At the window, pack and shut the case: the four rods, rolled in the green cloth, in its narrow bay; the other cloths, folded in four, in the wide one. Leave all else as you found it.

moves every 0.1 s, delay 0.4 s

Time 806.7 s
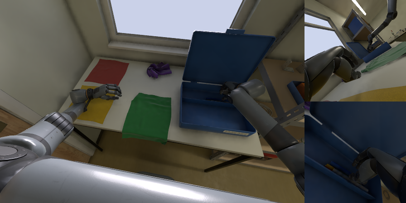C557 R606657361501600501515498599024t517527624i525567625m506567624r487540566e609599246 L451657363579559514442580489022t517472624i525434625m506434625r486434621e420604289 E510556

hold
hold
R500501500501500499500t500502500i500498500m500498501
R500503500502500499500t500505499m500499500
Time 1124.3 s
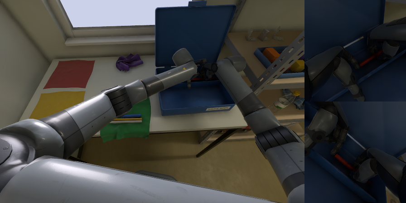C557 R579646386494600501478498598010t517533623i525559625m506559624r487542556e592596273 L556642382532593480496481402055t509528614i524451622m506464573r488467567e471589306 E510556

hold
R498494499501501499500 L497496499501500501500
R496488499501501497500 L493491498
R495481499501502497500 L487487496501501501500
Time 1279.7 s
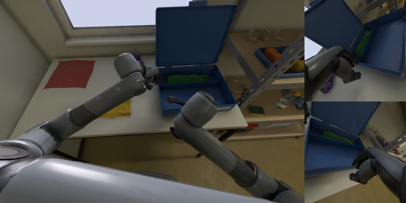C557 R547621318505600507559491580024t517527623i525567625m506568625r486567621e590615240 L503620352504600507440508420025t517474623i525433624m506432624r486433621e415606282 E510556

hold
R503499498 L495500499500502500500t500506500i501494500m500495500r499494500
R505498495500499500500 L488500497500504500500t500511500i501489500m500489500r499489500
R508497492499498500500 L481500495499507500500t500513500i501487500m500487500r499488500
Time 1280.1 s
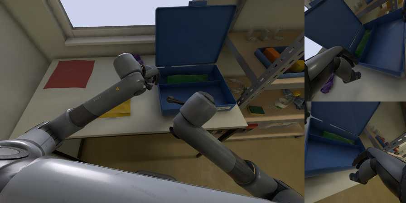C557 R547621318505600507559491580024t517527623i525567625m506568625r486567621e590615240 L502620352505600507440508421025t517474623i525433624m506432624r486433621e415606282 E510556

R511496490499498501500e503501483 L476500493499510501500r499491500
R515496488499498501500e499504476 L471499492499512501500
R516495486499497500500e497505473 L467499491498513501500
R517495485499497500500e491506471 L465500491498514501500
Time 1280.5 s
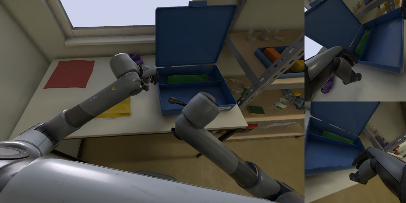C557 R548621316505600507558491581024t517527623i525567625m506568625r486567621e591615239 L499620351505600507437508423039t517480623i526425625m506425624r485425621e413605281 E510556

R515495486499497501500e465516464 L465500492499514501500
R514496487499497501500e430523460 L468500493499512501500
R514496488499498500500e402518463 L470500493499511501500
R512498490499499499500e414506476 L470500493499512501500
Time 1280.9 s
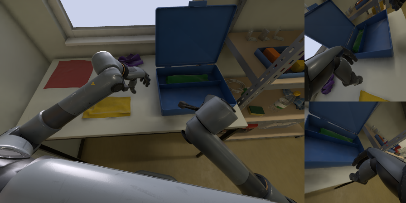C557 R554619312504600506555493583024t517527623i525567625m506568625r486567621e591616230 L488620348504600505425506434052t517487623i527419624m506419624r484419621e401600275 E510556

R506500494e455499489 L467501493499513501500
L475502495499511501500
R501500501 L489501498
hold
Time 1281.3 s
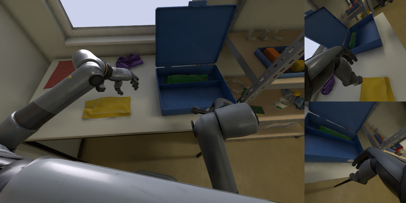C557 R560617306501600505552495585024t517527623i525567625m506568625r486567621e565623214 L474620345504600503414505449052t517487623i527419624m506419624r484419621e392592269 E510556

L500500500
hold
hold
R504500500499500500500e494499501 L497500499499502500500
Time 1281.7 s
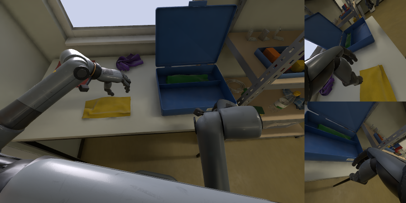C557 R562617305502600504552495586024t517527623i525567625m506568625r486567621e553623211 L464621343503600502407503463052t517487623i527419624m506419624r484419621e387588264 E510556

R510500500e487499501 L492500498499503501500
R515500501e482499502 L487501498500505501500
R520500500e482499504 L483502497500507501500
R525500500499500500500e485499508 L479503496499508501500
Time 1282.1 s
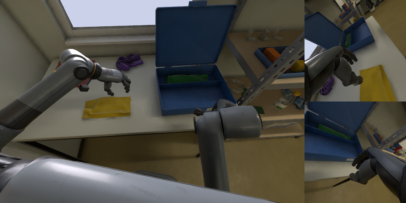C557 R562617305502600504552495586024t517527623i525567625m506568625r486567621e554623211 L464621343503600501407503463052t517487623i527419624m506419624r484419621e387588264 E510556

R528501501e493500511 L477504495499509501500
R529501501499501500500e505502510 L477506496499509501500
R529500501e519503508 L478508496499509501500
R530499501500500501500e532503504 L480512495499509501500
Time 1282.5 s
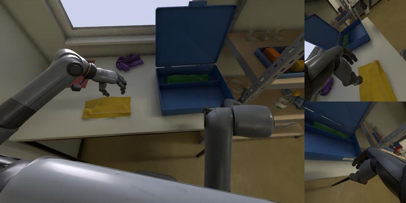C557 R570617305502600503551496586024t517527623i525567625m506568625r486567621e547623213 L458621342502600501404502471052t517487623i527419624m506419624r484419621e386586263 E510556

R530500501500500501500e540502501 L482516496500508501500
R530500501499500500500e542499498 L486519497500506501500
R529500501e540496496 L490521497500504500500
R526499501e533495496 L494521498500502500500
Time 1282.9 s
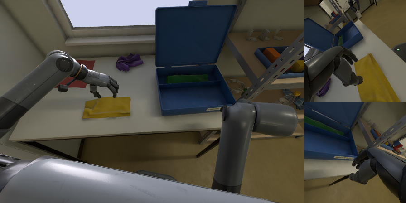C557 R580617305502600501552498585024t517527623i525567625m506568625r486567621e549624217 L449624340501600500402501483052t517487623i527419624m506419624r484419621e384584260 E510556

R523499500500501500500e521497499 L497519499
R517499500 L498514500500501500500
R512500501500500500500 L499510500
L500505500
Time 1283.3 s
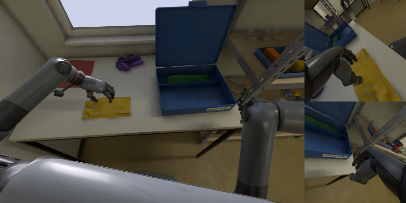C557 R595618306501600500552500586024t517527623i525567625m506568625r486567621e566624216 L442633338500600500400500492052t517487623i527419624m506419624r484419621e384585258 E510556

R502500500
R500500499500500500500 L500500500
hold
hold
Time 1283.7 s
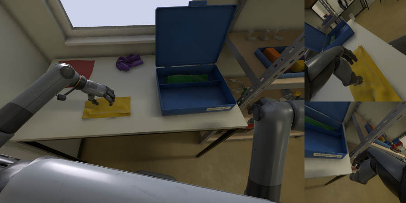C557 R601617306500600500552500585024t517527623i525567625m506568625r486567621e572623216 L441639338500600500400500494052t517487623i527419624m506419624r484419621e385587258 E510556

hold
L500501500
L500503500
L501505500
L501507501500500499500
L500509501
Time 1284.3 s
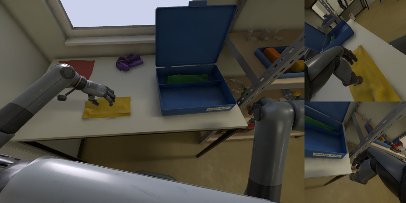C557 R601617306500600500552500585024t517527623i525567625m506568625r486567621e572623216 L441639338500600500400500493052t517487623i527419624m506419624r484419621e385587258 E510556

L500509500500500499500
L500509500
L500508500
L500506500
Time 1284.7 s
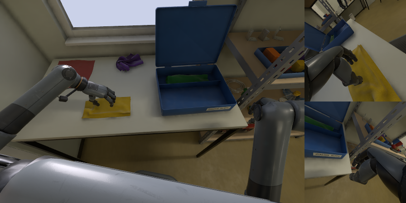C557 R601617306500600500552500585024t517527623i525567625m506568625r486567621e572623216 L442641339501600500400501493052t517487623i527419624m506419624r484419621e386588258 E510556

L500504500
hold
hold
hold
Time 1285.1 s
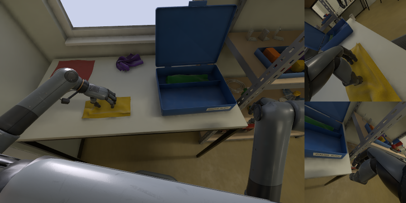C557 R601617306500600500552500585024t517527623i525567625m506568625r486567621e572623216 L442645339502600500400502493052t517487623i527419624m506419624r484419621e387590258 E510556

L500501500
L500502500
L500503500
L500504500
L500505500t500500501
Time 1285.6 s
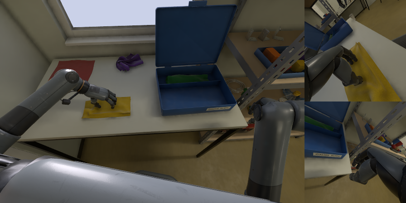C557 R601617306500600500552500585024t517527623i525567625m506568625r486567621e572623216 L442646339502600500400502493052t517487623i527419624m506419624r484419621e387590258 E510556

Lm500500501
hold
L499504500
hold
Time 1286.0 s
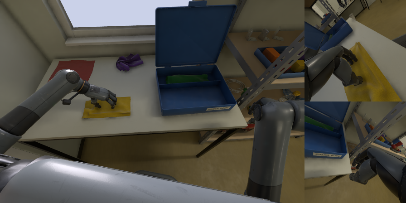C557 R601617306500600500552500585024t517527623i525567625m506568625r486567621e572623217 L442646339502600500400502493052t517488623i527419624m506419624r484419621e387590258 E510556

hold
Lt500497500i500503500m500503500r500503500
Lt500495500i500505500m500505500r500505500
Lm500505500
Li500505500m500505500r500505500
L500504499t500495500i500505500m500505500r500505500
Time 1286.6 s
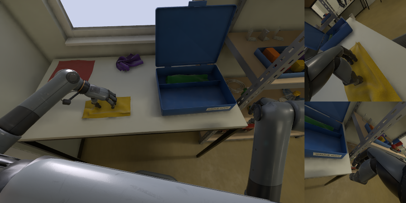C557 R601617306500600500552500585024t517527623i525567625m506568625r486567621e572623217 L442646339501600500400501493052t517488624i527419624m506419625r484419621e387590258 E510556

R500500501 Lm500505500r500505500
Lt500495500i500504500m500505500r500505500
Lt501495500i500504500m500505500r500505500
Lt501494500i500504500m500505500r500505500
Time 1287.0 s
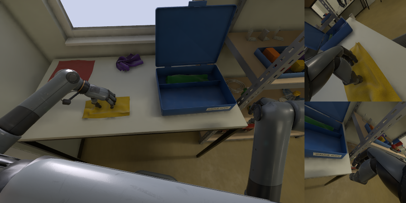C557 R601617306500600500552500585024t517527623i525567625m506568625r486567621e572623217 L441646339501600500400501493045t517486624i526425625m506425625r485425621e387590258 E510556

Lt501494500i500504500m500505500r500505500
Lt501493500i500504500m500505500r500505500
Lt500493500i500504500m500505500r500505500
Lt500493499i500504500m500505500r500505500
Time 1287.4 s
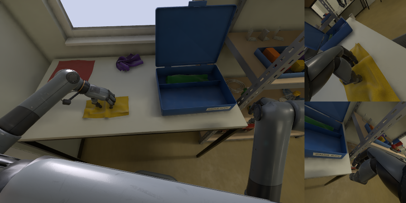C557 R601617306500600500552500585024t517527623i525567625m506568625r486567621e572623217 L442646339501600500400501493037t516483624i526429624m506431624r485431621e387590258 E510556

Lt501493499i500504500m500505500r500505500
Lt501493500i500504500m500505500r500505500
Li500504500m500505500r500505500
Lt500495500i500504500m500505500r500505500
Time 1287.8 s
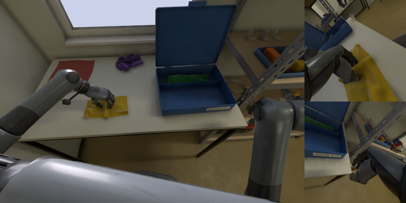C557 R601617306500600500552500585024t517527623i525567625m506568625r486567621e572623217 L442646339501600500400501493027t516478624i525434625m506437625r486437621e387590258 E510556

Lt500494500i500505500m500505500r500506500
Lt500493500i500505500m500505500r500506500
Lt501494500i500505500m500505500r501506500
Lt501493500i500505500m500505500r500505500
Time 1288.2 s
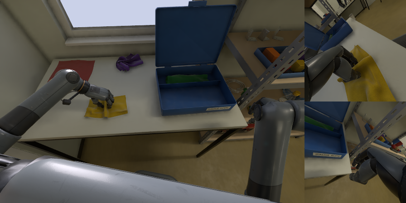C557 R601617306500600500552500585024t517527623i525567625m506568625r486567621e572623217 L442646339501600500400501493015t517472624i525438625m506443625r487443621e387590258 E510556

Lt501493500i500505500m500505500
Li499505500
Lt501497499i499506499m500501499
Lt501493498i500505499m500502499
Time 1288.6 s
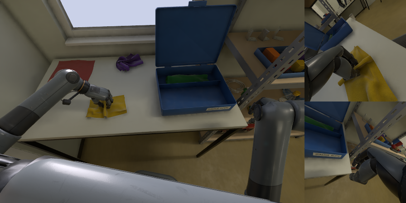C557 R601617306500600500552500585024t517527623i525567625m506568625r486567621e572623217 L442646339501600500400502493004t516467624i524444625m506448625r487450621e387590258 E510556

Lt502483495i499507497m500506497
Lt503473491i499512495m500509497
Lt504467487i499515493m500511495
hold
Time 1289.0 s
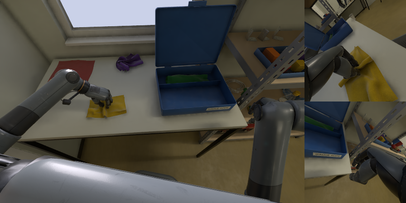C557 R601617306500600500552500585024t517527623i525567625m506568625r486567621e572623217 L442646339502600500400502493002t516467625i524448625m506449625r487452621e387590258 E510556

hold
L499504499
hold
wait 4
L499505500
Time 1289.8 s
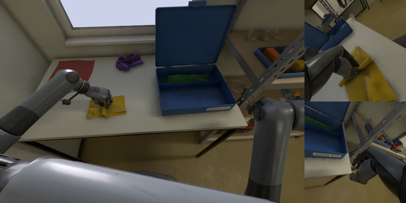C557 R601617306500600500552500585024t517527623i525567625m506568625r486567621e572623217 L442646339502600501400502493000t516465625i524448625m506449626r487452621e387590258 E510556

hold
hold
L499504499
hold
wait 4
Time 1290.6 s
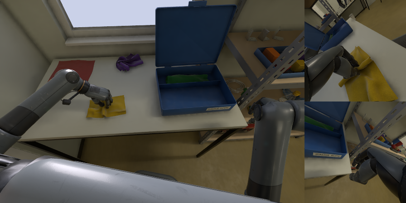C557 R601617306500600500552500585024t517527623i525567625m506568625r486567621e572623217 L442646339502600501400502493000t516465625i524448625m506449626r487452621e387590258 E510556

L499505500
hold
L499504499
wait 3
L499500500
hold
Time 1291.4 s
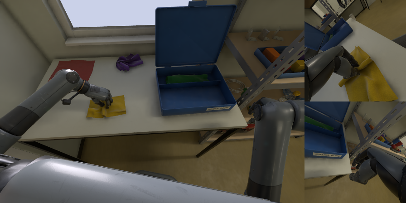C557 R601617306500600500552500585024t517527623i525567625m506568625r486567621e572623217 L442646339502600501400502493000t516465625i524448625m506449626r487452621e387590258 E510556

L499497500
L499492499
L500488500
L500486500
L500486500
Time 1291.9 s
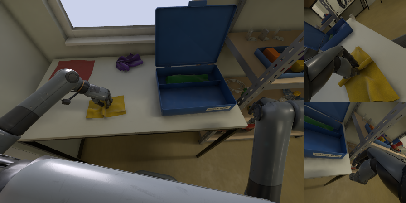C557 R601617306500600500552500585024t517527623i525567625m506568625r486567621e572623217 L442646339502600500400502493000t516464625i524448625m506449626r487452621e387590258 E510556

L500487500
L500486500
L500486500
L500486500
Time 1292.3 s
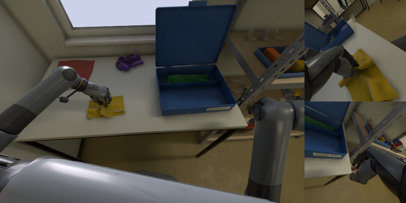C557 R601617306500600500552500585024t517527623i525567625m506568625r486567621e572623217 L442641339502600500400502493000t516464625i524448625m506448626r487452621e386588258 E510556

L500486500
L500487500
L500486501
L500486501500500499500
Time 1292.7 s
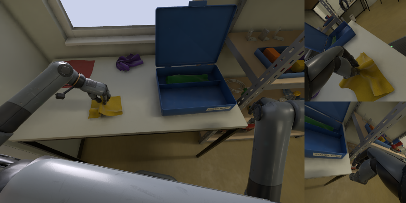C557 R601617306500600500552500585024t517527623i525567625m506568625r486567621e572623217 L441635339502600500400502493000t516464625i524448625m506448626r487452621e385586258 E510556

L500486500
L500487500499500499500
L500487500
L500486501500500499500
